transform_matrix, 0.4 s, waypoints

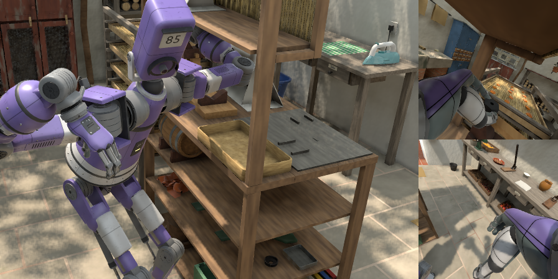R 239 -367 258, -18 18 -97, 98 5 -17, 80, tips 15 -1 124, 21 95 125, 4 94 125, -12 95 122. L -280 705 297, -34 82 -46, 94 28 -20, 15, tips 16 -27 124, 16 -69 125, 7 -44 69, -10 -41 61. Base. Camera 1037 -1126 864, -48 76 -44, 83 55 5
right matrix: -0.018 0.983 -0.180 0.239 0.982 0.052 0.184 -0.367 0.190 -0.174 -0.966 0.258; gripper: 0.080; thumb: 0.015 -0.001 0.124; index: 0.021 0.095 0.125; middle: 0.004 0.094 0.125; ring: -0.012 0.095 0.122
left matrix: 0.037 0.939 -0.342 -0.280 0.503 0.278 0.819 0.705 0.864 -0.202 -0.462 0.297; gripper: 0.015; thumb: 0.016 -0.027 0.124; index: 0.016 -0.069 0.125; middle: 0.007 -0.044 0.069; ring: -0.010 -0.041 0.061
base: 0.000 0.000 0.000

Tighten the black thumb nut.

right matrix: -0.018 0.983 -0.182 0.239 0.982 0.052 0.183 -0.367 0.189 -0.175 -0.966 0.258; thumb: 0.015 -0.001 0.125; index: 0.021 0.095 0.126
left matrix: 0.304 0.941 0.150 -0.283 0.401 -0.269 0.876 0.706 0.864 -0.206 -0.459 0.297; gripper: 0.000; thumb: 0.017 -0.049 0.116; index: 0.019 -0.046 0.118; middle: 0.007 -0.044 0.065; ring: -0.010 -0.042 0.057
